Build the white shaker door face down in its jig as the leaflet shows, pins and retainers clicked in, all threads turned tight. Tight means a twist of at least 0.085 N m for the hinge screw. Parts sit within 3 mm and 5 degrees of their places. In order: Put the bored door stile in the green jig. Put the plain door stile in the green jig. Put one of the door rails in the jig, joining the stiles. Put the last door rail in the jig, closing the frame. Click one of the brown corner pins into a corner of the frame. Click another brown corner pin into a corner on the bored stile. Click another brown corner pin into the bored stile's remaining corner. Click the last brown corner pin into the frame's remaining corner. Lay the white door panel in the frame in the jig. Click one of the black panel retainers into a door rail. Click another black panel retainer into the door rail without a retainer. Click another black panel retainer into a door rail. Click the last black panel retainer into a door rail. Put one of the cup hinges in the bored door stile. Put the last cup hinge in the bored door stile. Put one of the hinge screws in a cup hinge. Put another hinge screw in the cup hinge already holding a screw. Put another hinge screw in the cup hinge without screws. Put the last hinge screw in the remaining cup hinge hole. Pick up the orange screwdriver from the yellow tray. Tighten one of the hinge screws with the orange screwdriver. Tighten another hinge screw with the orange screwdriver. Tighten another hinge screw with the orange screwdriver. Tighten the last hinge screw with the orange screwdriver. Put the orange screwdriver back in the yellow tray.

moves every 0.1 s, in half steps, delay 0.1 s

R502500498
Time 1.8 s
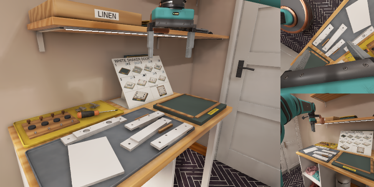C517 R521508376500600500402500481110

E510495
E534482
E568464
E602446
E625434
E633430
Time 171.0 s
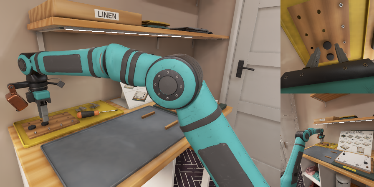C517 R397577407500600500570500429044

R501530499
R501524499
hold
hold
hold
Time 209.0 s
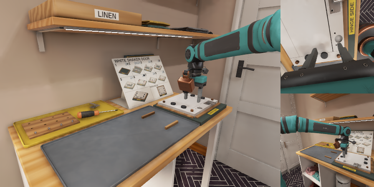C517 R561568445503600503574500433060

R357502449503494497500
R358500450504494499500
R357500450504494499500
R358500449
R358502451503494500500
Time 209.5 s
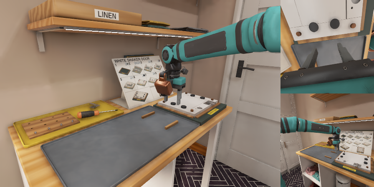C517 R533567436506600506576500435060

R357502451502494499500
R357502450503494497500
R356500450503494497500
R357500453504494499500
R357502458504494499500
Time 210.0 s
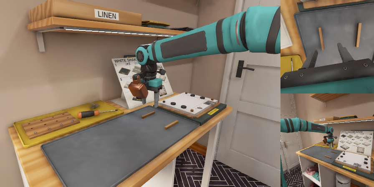C517 R506568427507599508579499438060

R354502469504494499500
R352502485503494498500
R353500508503494498500
R357502532503494498500
R364502555504494499500
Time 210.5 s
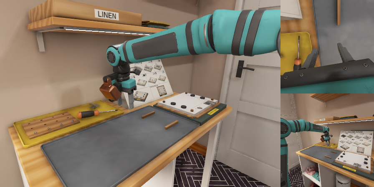C517 R477567425509599511581499441060

R372502573504494499500
R383500588504494499500
R387500596504494499500
R391504599506492498500
R392510602
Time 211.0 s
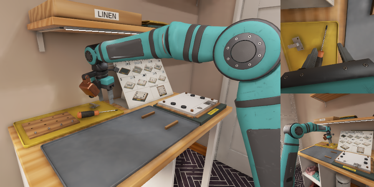C517 R453568441510599514583500445060

R394520601505492497500
R400530596
R416540580503496498500
R437544558504496500500
R463532535
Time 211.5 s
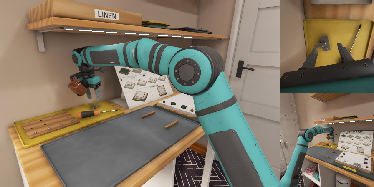C517 R435573459511598517585499448060

R484518517
hold
hold
R502500499
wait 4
R504498500
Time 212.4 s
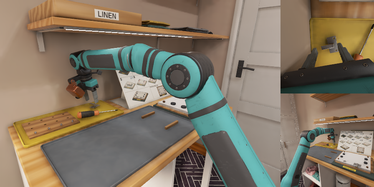C517 R433576461511598518586500449060

hold
hold
R502504499510500494500
R502510499517500490500
R501524497519500489500
R502532499
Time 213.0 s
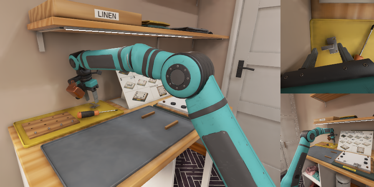C517 R433577461514596523586500449060

R503528501
R503518501
hold
hold
hold
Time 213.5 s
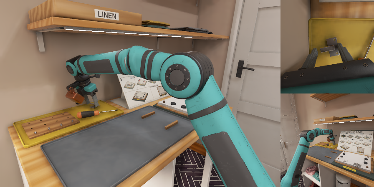C517 R433581461516595526586500448060

R502500499500500500460
R502500499500500500460
R502500499500500500460
R502500496500500500490
R502500496500500500490
R502500496500500500490
R502500499
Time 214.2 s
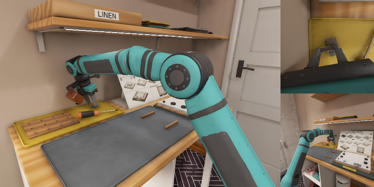C517 R433581461516595526586499448041

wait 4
R502484499
R505470497501502502500
R519450484501514502500
R537440468500528500500
R559440447500544500500
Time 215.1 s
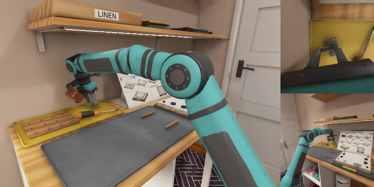C517 R434576460517595526584500446041

R578444430500556500500
R591456418500570500500
R597468410500578500500
R603480404499586499500
R608488398498588499500
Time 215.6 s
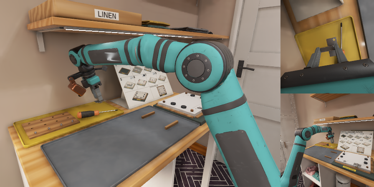C517 R449567447525595517555500417041

R614494395498588499500
R618498396500588500500
R622498405500588500500
R626498418500590500500
R627498434498590500500
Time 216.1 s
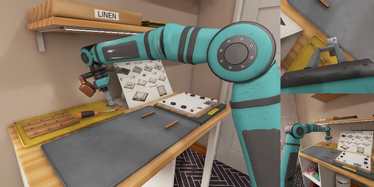C517 R471566428531595500499500400041

R631500451498590500500
R635500472500588500500
R639500488500588500500
R642500507500588500500
R645500518500588500500
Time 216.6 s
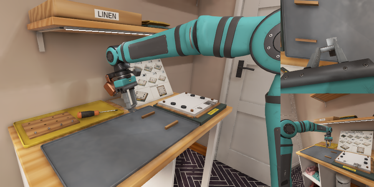C517 R496566420525595482442500418041

R645500525500588500500
R646498528500588500500
R644498530500588500500
R644500532501588498500
R645500533501588498500
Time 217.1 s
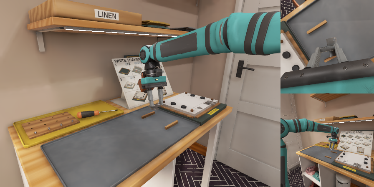C517 R524566426510595471406499465041

R645500532501586498500
R644500534500586498500
R642500534500586498500
R636502534500588498500
R630502534502586500500
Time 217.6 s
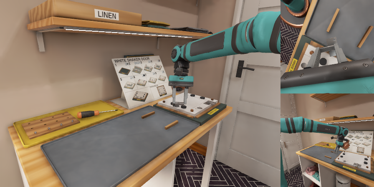C517 R552566432492595470403500523041

R620506530502582499500
R609512528502572499500
R596520525501554497500
R577526521502536499500
R551522514
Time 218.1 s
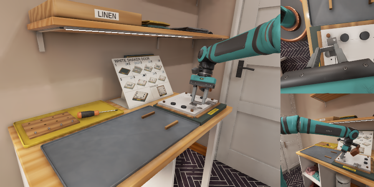C517 R574568438479595477426499567041

R528514506500508500500
hold
hold
hold
hold
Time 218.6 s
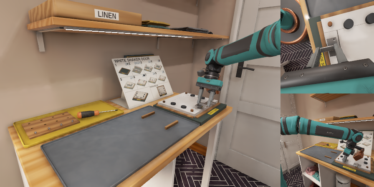C517 R579571439478595478430500571041

hold
hold
R497500497
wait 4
R501506499
R500510497
R500514497
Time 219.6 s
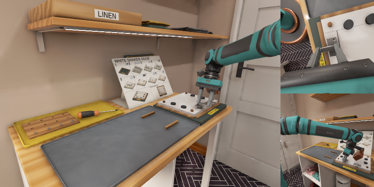C517 R578571439478595478430500571041

R500514497
R500514497
R501514499
R501512499
R501510499
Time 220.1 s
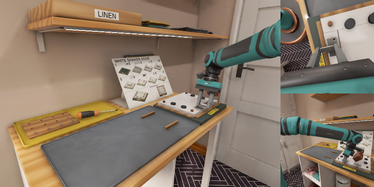C517 R578574439478595478430500571041

hold
R499504499
hold
hold
R501502499500500500512
hold
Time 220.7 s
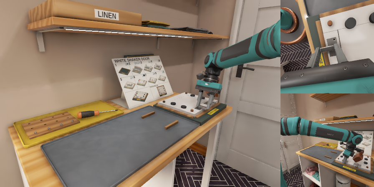C517 R578574439478595478430500571042

hold
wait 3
R499490499
R496480499
R480468494501500499500
R459466490
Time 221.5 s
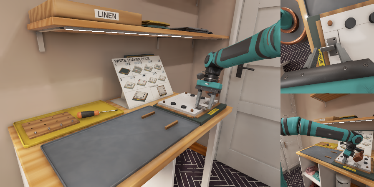C517 R578573439478595478430500571053

R422470485503500497500
R391476480504500496471
R368484477506500494500
R358490475508500494500
R354496474507500496500
